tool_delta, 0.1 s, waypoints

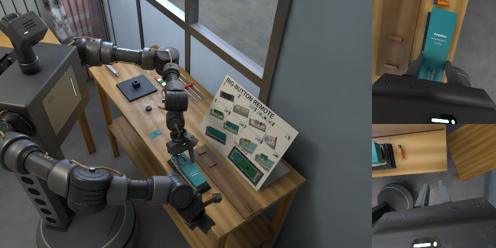R 60 1047 553, 25 94 23, 66 0 -75, 23. L -2 1077 835, 20 93 -30, -83 0 -55, 55. Base. Camera 1133, 0 71 70, 100 0 0

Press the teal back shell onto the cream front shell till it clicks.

R499500500 L496500508499500501487 B500500500
